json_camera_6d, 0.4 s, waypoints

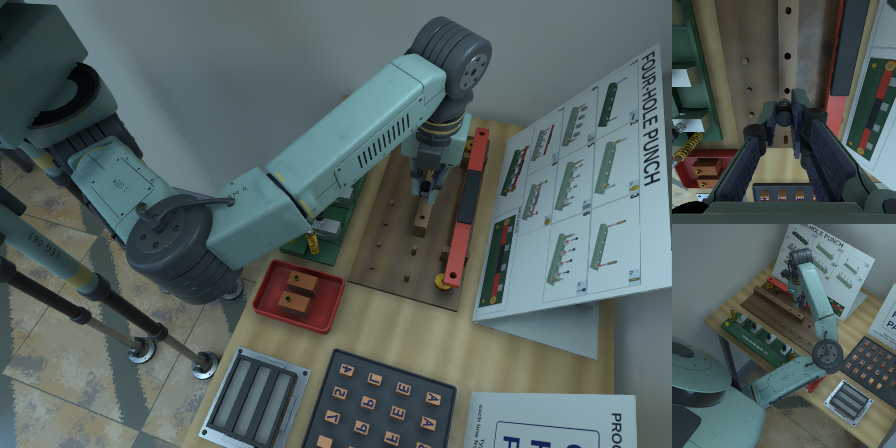R 147 -62 677, 7 52 85, 95 23 -23, 14. Base. Camera 687, -7 -52 -85
{"arm": {"position": [0.147, -0.062, 0.677], "rotation": [0.315, -0.822, 0.475, 0.946, 0.233, -0.225], "gripper": 0.014}, "base": [0.000, 0.000, 0.000]}

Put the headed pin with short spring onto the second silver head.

{"arm": {"position": [0.108, -0.140, 0.702], "rotation": [0.314, -0.820, 0.478, 0.947, 0.232, -0.224], "gripper": 0.000}, "base": [0.000, 0.000, 0.000]}
